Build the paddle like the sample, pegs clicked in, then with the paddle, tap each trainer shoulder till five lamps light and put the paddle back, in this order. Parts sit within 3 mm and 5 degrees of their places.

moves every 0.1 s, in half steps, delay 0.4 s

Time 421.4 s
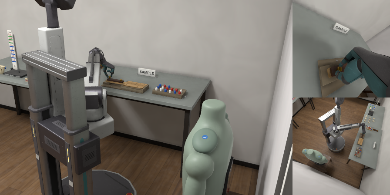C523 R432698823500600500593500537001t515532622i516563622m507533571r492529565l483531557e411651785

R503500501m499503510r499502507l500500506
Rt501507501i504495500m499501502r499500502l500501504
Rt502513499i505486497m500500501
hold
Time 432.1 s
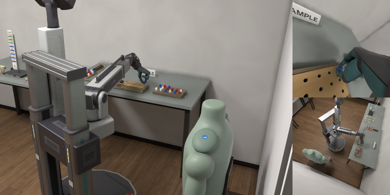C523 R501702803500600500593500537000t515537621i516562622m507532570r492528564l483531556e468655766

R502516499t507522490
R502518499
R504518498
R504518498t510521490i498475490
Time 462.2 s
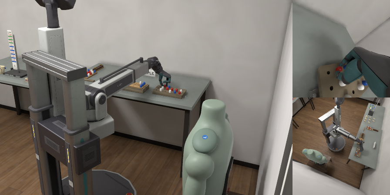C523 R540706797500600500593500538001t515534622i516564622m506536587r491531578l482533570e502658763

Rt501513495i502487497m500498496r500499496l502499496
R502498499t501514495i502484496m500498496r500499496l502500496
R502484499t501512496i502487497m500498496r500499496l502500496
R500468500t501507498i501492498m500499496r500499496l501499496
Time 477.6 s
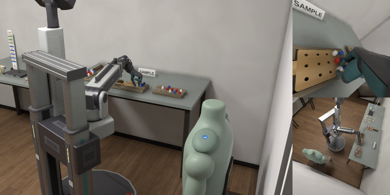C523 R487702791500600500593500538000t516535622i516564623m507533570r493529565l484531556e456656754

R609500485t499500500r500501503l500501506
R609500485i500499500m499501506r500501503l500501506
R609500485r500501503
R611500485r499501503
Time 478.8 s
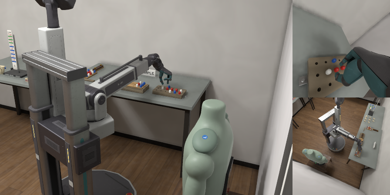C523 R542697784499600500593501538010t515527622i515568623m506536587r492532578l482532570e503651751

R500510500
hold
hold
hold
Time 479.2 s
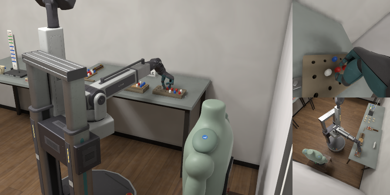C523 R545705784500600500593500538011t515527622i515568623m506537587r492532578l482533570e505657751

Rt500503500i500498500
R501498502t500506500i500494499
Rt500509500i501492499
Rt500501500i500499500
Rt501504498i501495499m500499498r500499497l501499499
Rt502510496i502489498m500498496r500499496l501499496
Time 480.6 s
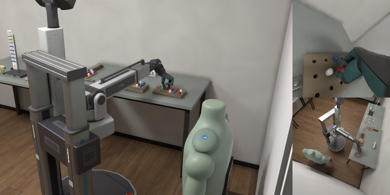C523 R544706784500600500593500538000t515534621i516560622m506533580r492530573l484531564e504658751

R445452525t501508498i499496499m500499496r500500496l500501499
R415480540t501509497i500495499m500500497
R398496546t502511496i501493498m500500497r500500497l501501499
R395500545t502512496i501491498m500501498r500500497
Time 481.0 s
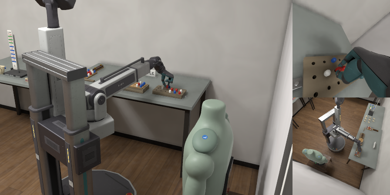C523 R544700784500600500593500538000t515534622i517559622m507533576r492529569l483530559e504653751

R395502545500500500500t502513496i502488497
R397502545t501514495i502486496m500500499
R397502545t502515494i503485496
R397500545t502516493i503484495
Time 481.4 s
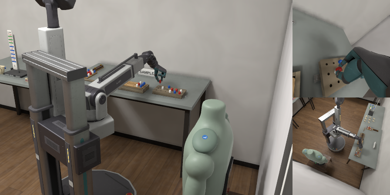C523 R528693791500600500593500537000t515534622i516561622m507532572r492529566l483531557e491648757

R402500545
R411504541t502516494
R440520527
R470534512
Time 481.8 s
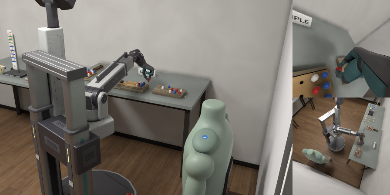C523 R506693800501600500593499537000t515535622i516560622m507532570r492529564l483531557e472648764

R493532503
R500522500t502511496i501490497
Rt501507498i499494499
Rm500500501l500500501
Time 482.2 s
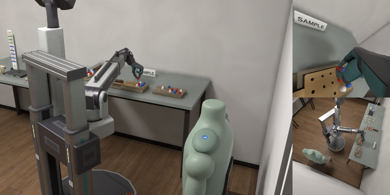C523 R487696809501600500593499537000t515535621i517560622m507532570r493529564l483531557e456651771

R504500500i500493498m500500502r499501499l500500502
hold
hold
hold
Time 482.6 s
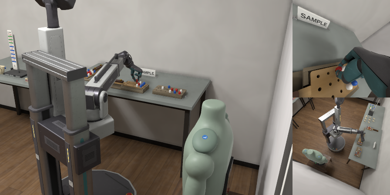C523 R486700809501600500593499537000t516535621i516561622m507532570r493529564l483531557e456653771

hold
hold
hold
R502500499
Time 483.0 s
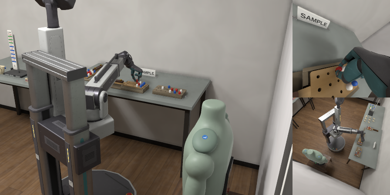C523 R487700809501600500593500537000t515535622i516561622m507532572r492529565l483531557e456653771

R501500497
R501502497
R502504499
R503506501
R502506499
R502506499
R502506499
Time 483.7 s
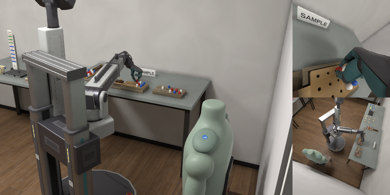C523 R487700809501600500593499537000t515535622i516561622m507532572r492529565l483531557e456654771

Rt500509497i501491498
Rt501511496i502490498m500500499
Rt501512495i502488497r500500498l501500500
Rt501513495i502486496m500500498
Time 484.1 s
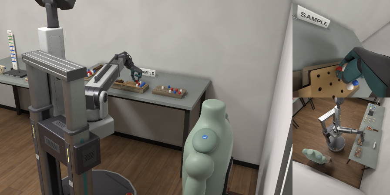C523 R487701809501600500593499537000t516535622i516561622m507532572r492529565l483531557e456654771

Rt501515494i502483495
R502506499
R502508499
R502508499
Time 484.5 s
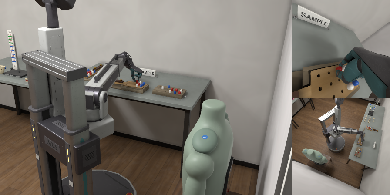C523 R487701809501600500593499537000t516536621i516561622m507532571r492529565l483531557e456655771

hold
hold
R502510499t503522490i504476491
R501514497t503524489i505474490
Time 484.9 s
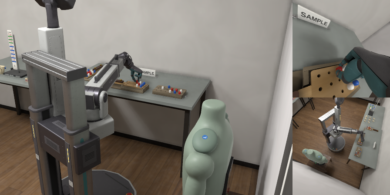C523 R486702809501600500593499537000t515536621i516561622m507532570r492529565l483531557e456655771

R501516497i504473490
R502518499
R502522499i505474490
R502524499
hold
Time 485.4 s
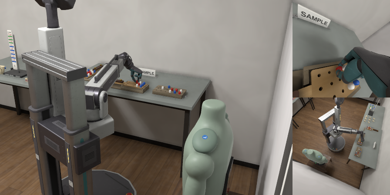C523 R486702809501600500593499537000t515536621i517561622m507532570r492529565l483531557e456655771

hold
hold
R502516499
hold
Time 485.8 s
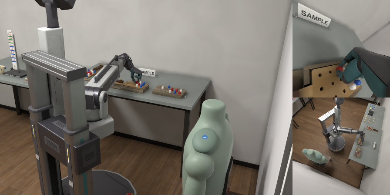C523 R486704809501600501593499538000t515536621i516561622m507532570r492529564l483531557e456657771

R502518499
R502520499499500503500
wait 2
R502514499t502518492i503479493
R502510499t501506498i501493498r500500499
R502506499t500499500i500501500r500500501
R501496497r499500500
R503476497r500500499
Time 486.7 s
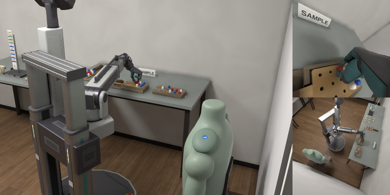C523 R486704809501600501593499538000t515537621i516561622m507532570r492529564l483531557e456657771

R513458495t500499500i499500500r500500499
R543458482t500497500i499502501
R576472469t500493501i499505501m500501507r500500503l500500505
R596488460m500501506r500499506
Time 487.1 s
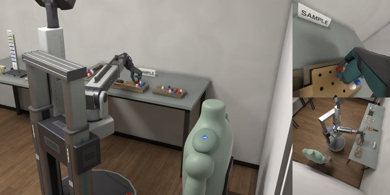C523 R486703809500600500593500538000t515534621i516563622m507532570r492529565l483531557e456656771

R602496458t500495500i500503500m499502511r499501509l499501509
R601500456t500497500m499502506l500501507
R603502455m500503505r499502505l500501505
R603502455m500501503
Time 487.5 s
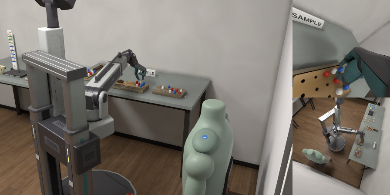C523 R497696804500600500593500538004t515530621i515566623m507533574r492529567l483531559e463650768

R604500457m500501505r500501502l500501502
R604500457l500501502
R603500455m500501503l500501502
R601500456r500500501l500500502
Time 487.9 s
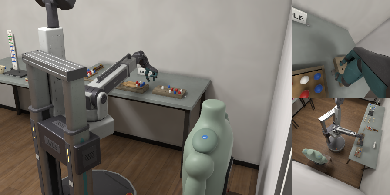C523 R520696794499600500593501538010t515527621i515568623m506536582r491531576l482532567e484650759

R595502459
R576516469
R550532479l500500501
R524542490
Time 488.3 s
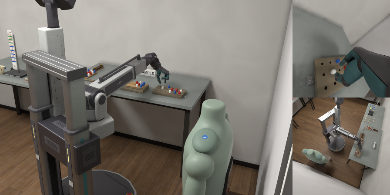C523 R539696786499600500593501538011t515526621i515568623m506536586r491531578l482533569e498650754

R507540497
R500532500
R500522500
hold
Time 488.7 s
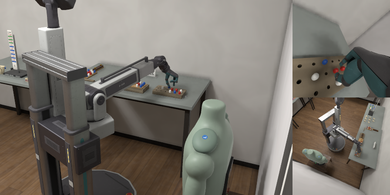C523 R552700781499600500593501538011t515526621i515568623m506536587r491531579l482532570e511652749

hold
hold
R501502502t500503500i500495499
Rt500506500i500494499
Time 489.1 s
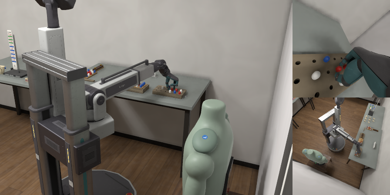C523 R553706780500600500593500538011t515526621i515568623m506536587r491531579l482532570e512658748

Rt500509500i500496499
Rt500503501i500496500
Rt500503500i500495499
Ri500504500r500500499
Rt501509497i500499500m500499498r500500497l501500498
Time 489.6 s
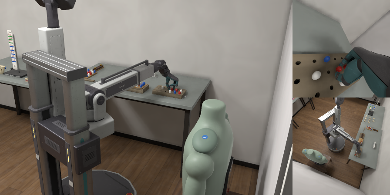C523 R553706781500600500593500538005t515530622i516563622m506536587r491531579l482532570e512658748

Rt502514494i501492498m500498496r500499496l502499496
Rt502514495i502487497m500498496r500499496
R503498501i502485496m500498496r500499496l502499496
R503486501m500498496r500499496l501499496
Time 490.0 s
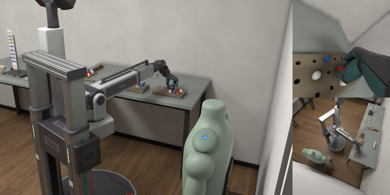C523 R553706781500600500593500538001t515534622i516564622m506536587r491531578l482532570e512658748

R500468500m500499496r500499496l501499496
R492446501t501512495m500499496r500499496l501499496
R479434507m500499496r500499496l501500497
R447452518m500499496r500499496
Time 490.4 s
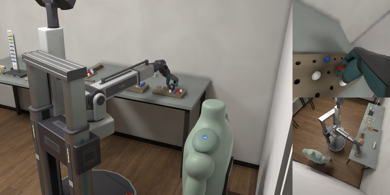C523 R553706781500600500593500538000t515537621i516563622m506534582r492530574l483531565e512658749

R416478526m500499496r500499496l500501498
R396496532m500499496r500499496
R394500533
R394502533m500500497r500500497l500500499
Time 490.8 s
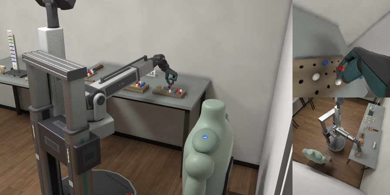C523 R549695782500600500593500538000t515537621i516563622m507533577r492529570l484530560e510650749

R394502533
R394500533
R394500533
R393500533
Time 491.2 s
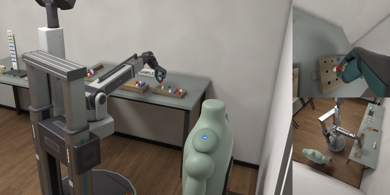C523 R528693788500600500593500537000t515537621i516563622m507532573r492528566l483531558e493648753

R394500533
R400500530
R410504528
R440518518
